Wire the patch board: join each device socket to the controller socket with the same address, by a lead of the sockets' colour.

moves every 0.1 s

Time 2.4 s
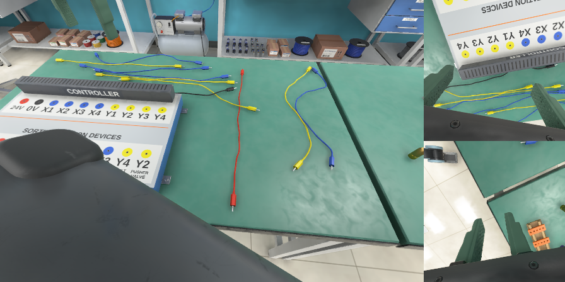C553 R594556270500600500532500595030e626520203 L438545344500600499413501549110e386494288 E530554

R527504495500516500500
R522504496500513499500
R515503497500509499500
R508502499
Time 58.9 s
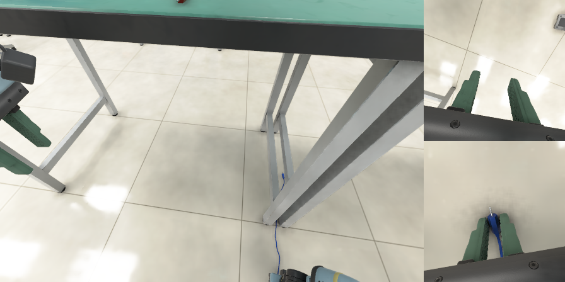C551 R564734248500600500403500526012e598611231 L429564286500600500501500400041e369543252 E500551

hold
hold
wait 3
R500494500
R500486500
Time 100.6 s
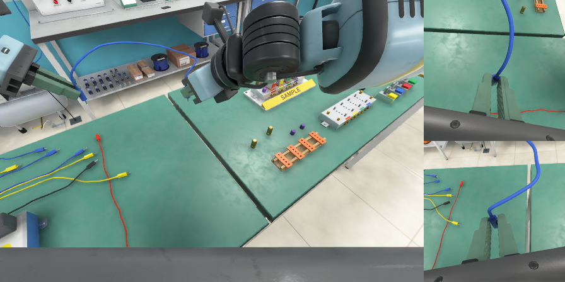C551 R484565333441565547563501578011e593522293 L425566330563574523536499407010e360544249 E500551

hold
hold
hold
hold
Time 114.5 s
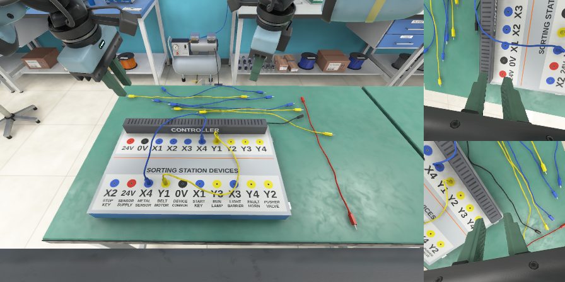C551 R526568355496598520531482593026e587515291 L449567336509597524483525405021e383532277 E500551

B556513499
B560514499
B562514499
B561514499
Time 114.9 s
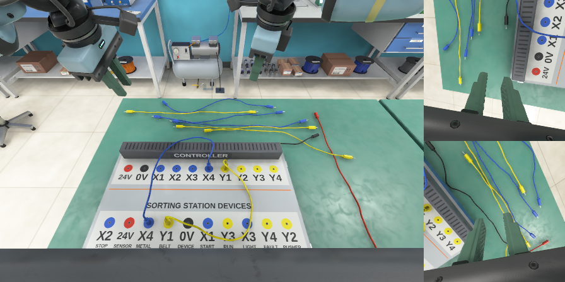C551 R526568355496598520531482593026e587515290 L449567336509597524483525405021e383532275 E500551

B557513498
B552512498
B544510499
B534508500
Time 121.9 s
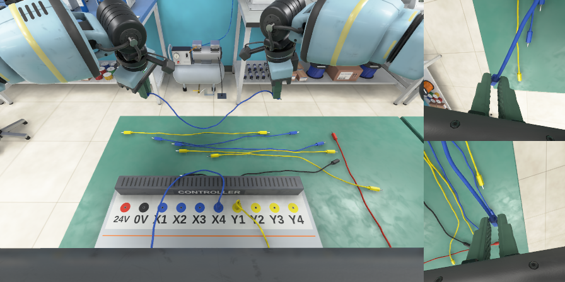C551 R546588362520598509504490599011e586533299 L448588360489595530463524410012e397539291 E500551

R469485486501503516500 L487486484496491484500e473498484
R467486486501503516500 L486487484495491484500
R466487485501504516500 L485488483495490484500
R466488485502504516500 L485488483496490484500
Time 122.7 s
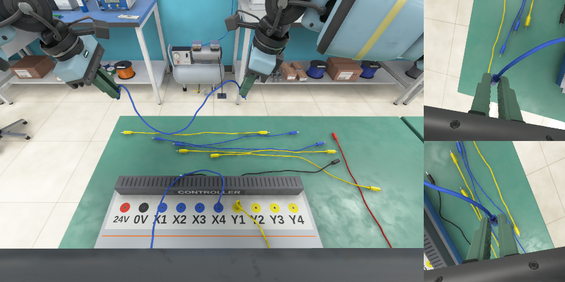C551 R517576348474596513520492598011e594532296 L435577345529594520502521402012e375541273 E500551

R465488485502503516500 L485488483496490484500
R466488485501504516500 L485489483496491484500
R467488485501504516500 L484488483496491484500
R466487485502504516500 L484488484495491484500
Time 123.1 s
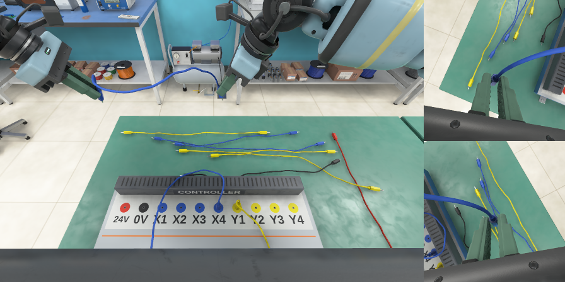C551 R502571342453587518527495596011e595535295 L429572337547586521521512403012e366544261 E500551

R467487485502503516500 L485488485496491484500
R470488487502503515500 L486490486496492486500
R478491490501502511500e500501500 L490492489497494490500
R487494494500501506500 L494495494498496494500
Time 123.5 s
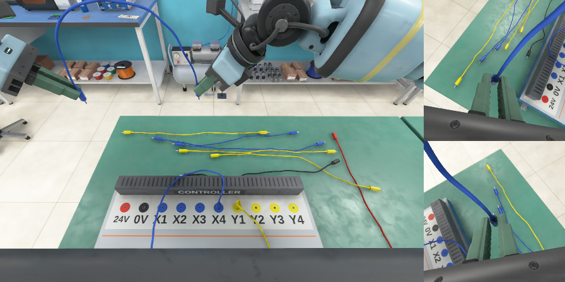C551 R491566336438576522532499595011e596537296 L423567332561576523533502406012e360546250 E500551

R494498498500501503500
L499500500500500499500
R500500500 L500500500
hold
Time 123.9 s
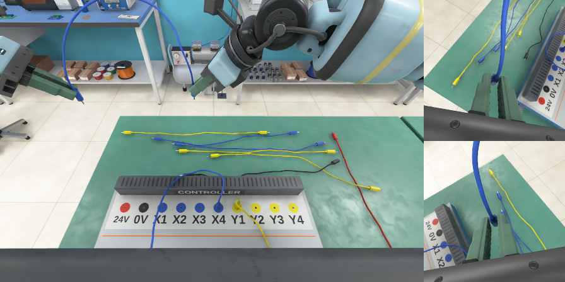C551 R488566335436573523533500594011e595537296 L422567331563574523535499406012e360546249 E500551

hold
hold
hold
hold
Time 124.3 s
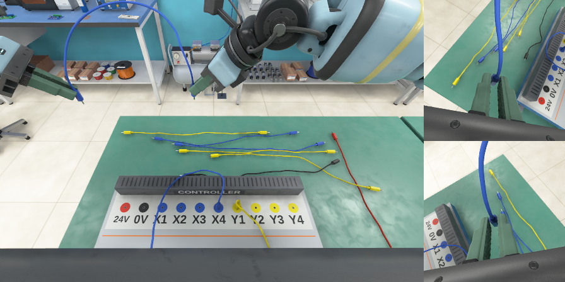C551 R488566335436573523533500594011e595537296 L422567331563574523535500406012e360546249 E500551

hold
hold
hold
hold
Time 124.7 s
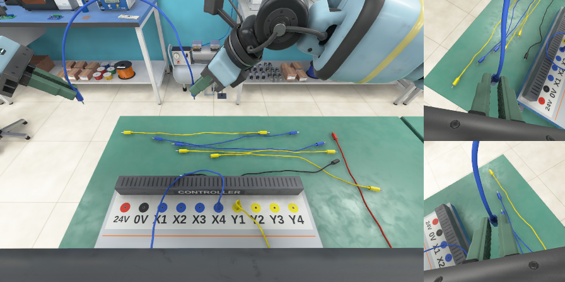C551 R488566335436573523533500594011e595537296 L422567331563574523535500406012e360546249 E500551

hold
hold
B497500500
B489500500
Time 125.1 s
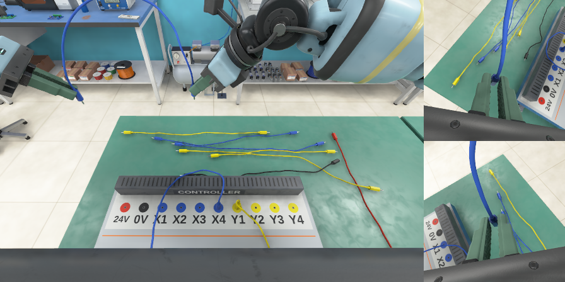C551 R488566335436573522533500594011e595537295 L422567331563574523535500406012e360546248 E500551

B477500500
B464501501
B453501501
B445501501
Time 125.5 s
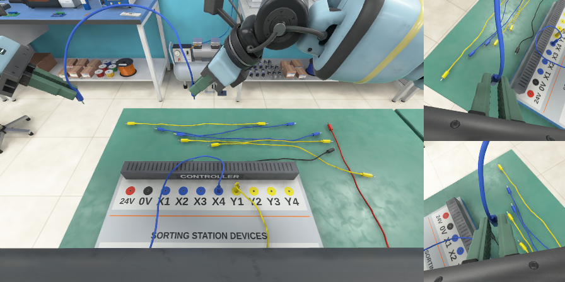C551 R488566335436573522533500594011e595537295 L422567331563574523535499406012e360546248 E500551

B439501501
B438501501
B438501501
B442501501
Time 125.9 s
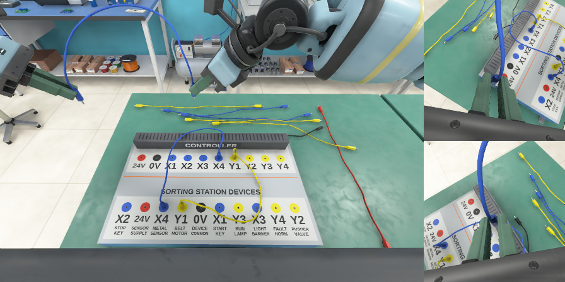C551 R488566335436573523533500594011e595537296 L422567331563574523535500406012e360546249 E500551

B447501500
B456501500
B468500500
B480500501
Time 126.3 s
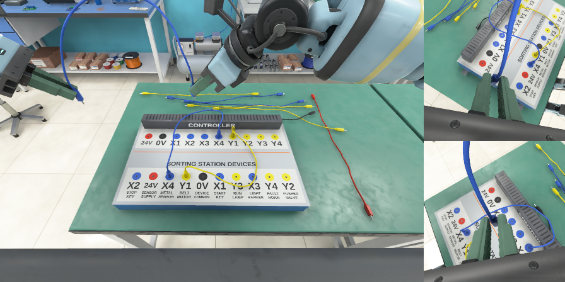C550 R488565335436573523533500594011e595537297 L422566331563574524535500406012e360546250 E500551

B492500500
hold
hold
hold
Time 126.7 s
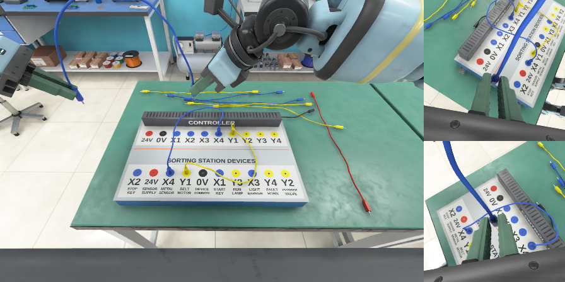C551 R488566335436573523533500594011e595537296 L422567331563574523535500406012e360546249 E500551

hold
hold
hold
hold
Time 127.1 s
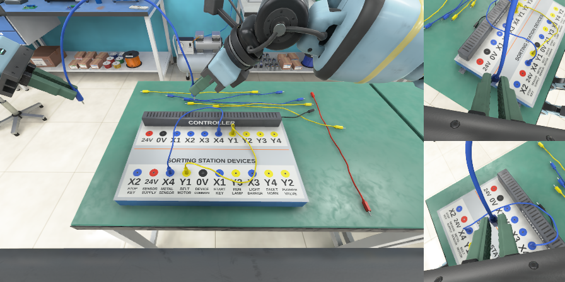C551 R488566335436573523533500594011e595537296 L422567331563574523535500406012e360546249 E500551

hold
hold
hold
hold
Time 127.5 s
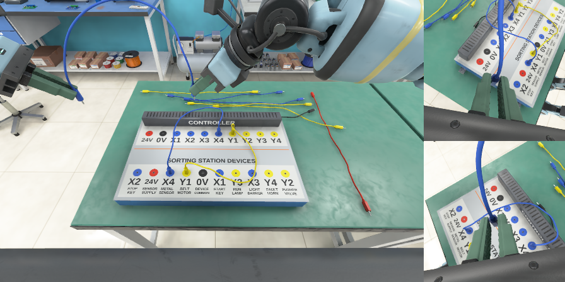C551 R488566335436573523533500594011e595537296 L422567331563574523535500406012e360546249 E500551

hold
R499503502 L505501496
R498508504 L511502490
R496516508 L521503481
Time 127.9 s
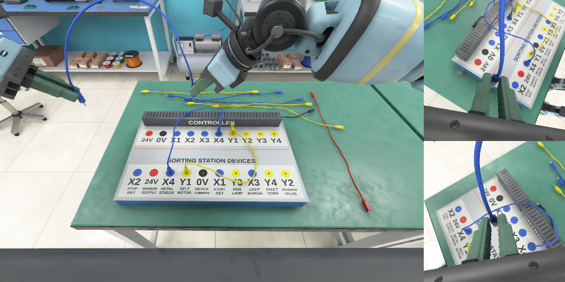C551 R488567336436573523533500594011e595538296 L425567329563574523535500406012e359546248 E500551

R494523511 L529505473
R493529514 L534509469
R492532516 L534514469500500499500
R492534517 L529523473
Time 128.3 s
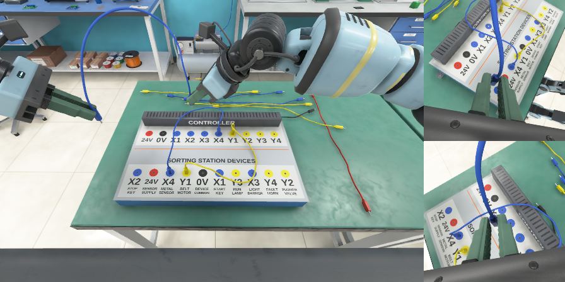C551 R485579342436573522533500594011e591545298 L438571317563574524535500406012e358547243 E500551

R492535516 L523532479
R493535513 L512540489
R494535511 L504544496
R496535509 L500546499
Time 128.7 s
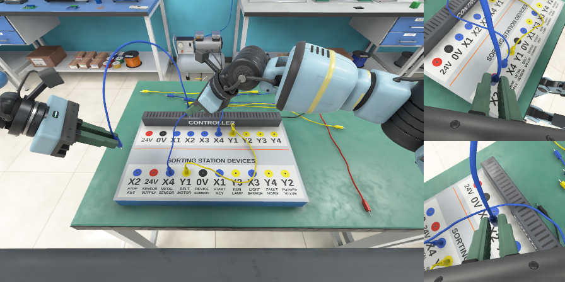C551 R481594348436573522533500594011e585554300 L445587311564574523535499406012e357550241 E500551

R497534506500500501500e494515500 L499545500
R498531503e496514499 L499544500
R500528501 L500541500
R500520500 L500531500
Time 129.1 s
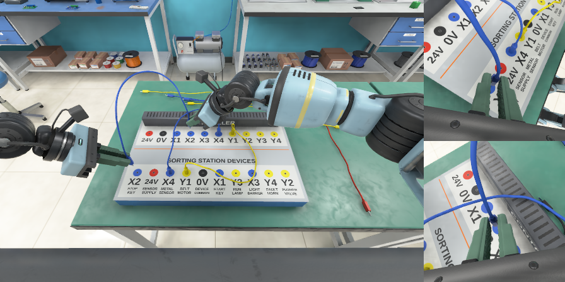C551 R480608350435573522533501594011e583561299 L445607311564573523535499406012e358555242 E500551

R500512500 L500520500e501502503
R500505499 L500509500
R500502499
L499500500
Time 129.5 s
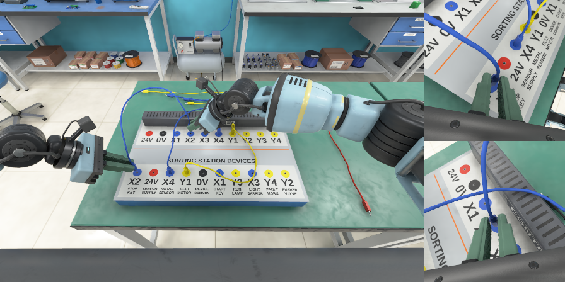C551 R480611349435573522533501594011e583562299 L445612311564573524535499406012e358556242 E500551

hold
L500500500
hold
hold
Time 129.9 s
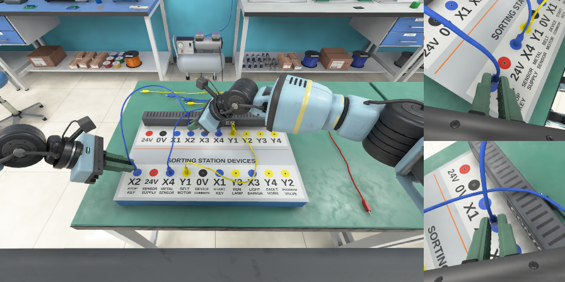C551 R480612349435573522533501594011e583562299 L445612311564574523535499406012e358556242 E500551

hold
hold
hold
hold
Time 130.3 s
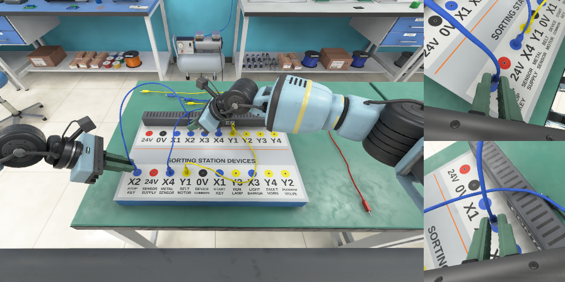C551 R480611349435573522533501594011e583562299 L445612311564574523535499406012e358556242 E500551

hold
hold
hold
hold
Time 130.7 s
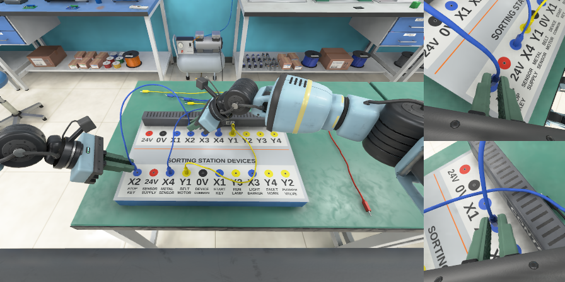C551 R480611349435573522533501594011e583562299 L445612311564574523535499406012e358556242 E500551

hold
hold
R500503500 L500502500
R500505501501501500500 L500505500499501500500
R500506500 L500506500
